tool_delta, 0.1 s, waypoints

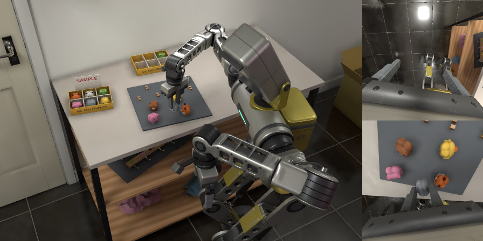R -17 1138 1289, -1 100 0, 72 1 70, 31. L 75 962 717, 0 100 0, -21 0 98, 110. Base. Camera 2028, 1 69 72, 100 -1 0

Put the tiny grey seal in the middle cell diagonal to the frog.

R522511484500500492499 L500500500 B500500500
